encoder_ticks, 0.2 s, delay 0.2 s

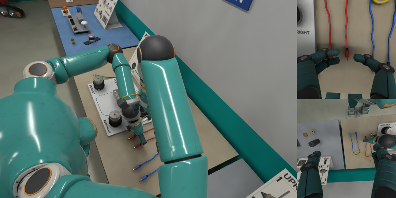R joints 122 72 -52 111 130 -116 -9, 324 -183 1231, 0 0 -100, 0 100 0, 126, tips 0 -75 146, 12 74 147, -12 74 147. L joints 101 40 -91 118 70 -76 -163, 400 30 850, 23 2 -97, 6 -100 0, 30, tips 0 24 130, 12 -23 131, -12 -23 131. Torso joints 455. Base. Camera 162 -477 1668, 33 63 -70, 91 -41 6
3441,2868,1455,3310,3531,732,1941,126,0,-75,146,12,74,147,-12,74,147,3199,2500,1008,3388,2844,1180,195,30,0,24,130,12,-23,131,-12,-23,131,455,0,0,2048

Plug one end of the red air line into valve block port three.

3441,2869,1455,3310,3532,732,1942,126,0,-75,146,12,74,147,-12,74,147,3116,2466,1009,3245,2949,1233,113,31,0,25,130,12,-23,130,-12,-23,131,455,0,0,2048
